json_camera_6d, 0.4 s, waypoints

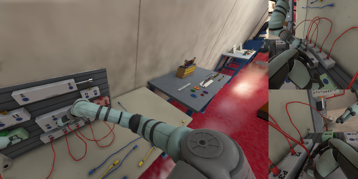R -401 201 533, -41 42 81, -79 29 -55, 2, tips 17 27 90, 17 45 90, 5 38 53. L -520 227 368, -50 43 75, -77 17 -61, 13, tips 14 -22 91, 14 -57 92, 5 -37 62. Base. Head -38 31. Camera 638, 5 -82 -56
{"right": {"position": [-0.401, 0.201, 0.533], "rotation": [0.460, 0.863, -0.210, -0.788, 0.287, -0.545], "gripper": 0.002, "thumb": [0.017, 0.027, 0.090], "index": [0.017, 0.045, 0.090], "middle": [0.005, 0.038, 0.053]}, "left": {"position": [-0.520, 0.227, 0.368], "rotation": [0.391, 0.886, -0.250, -0.772, 0.168, -0.613], "gripper": 0.013, "thumb": [0.014, -0.022, 0.091], "index": [0.014, -0.057, 0.092], "middle": [0.005, -0.037, 0.062]}, "base": [0.000, 0.000, 0.000], "head": [-0.656, 0.541]}

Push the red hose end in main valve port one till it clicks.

{"right": {"position": [-0.402, 0.200, 0.536], "rotation": [0.459, 0.863, -0.213, -0.789, 0.286, -0.543], "gripper": 0.002, "thumb": [0.017, 0.026, 0.090], "index": [0.017, 0.046, 0.090], "middle": [0.005, 0.038, 0.053]}, "left": {"position": [-0.522, 0.227, 0.372], "rotation": [0.392, 0.884, -0.253, -0.772, 0.167, -0.613], "gripper": 0.013, "thumb": [0.015, -0.022, 0.091], "index": [0.015, -0.056, 0.092], "middle": [0.005, -0.036, 0.061]}, "base": [0.000, 0.000, 0.000], "head": [-0.656, 0.541]}
